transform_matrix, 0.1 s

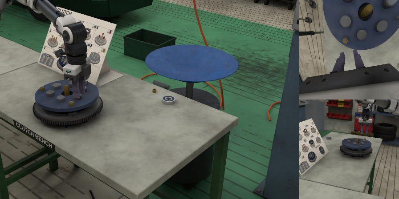R 549 -55 149, 0 0 -100, 83 56 0, 27. Base. Camera 15 -1239 820, 51 71 -48, 82 -57 1
matrix: -0.561 0.828 -0.001 0.549 0.828 0.561 0.002 -0.055 0.002 0.000 -1.000 0.149; gripper: 0.027
base: 0.000 0.000 0.000

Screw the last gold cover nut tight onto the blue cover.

matrix: -0.561 0.828 -0.002 0.549 0.828 0.561 0.003 -0.055 0.003 0.000 -1.000 0.149
base: 0.025 -0.029 0.000
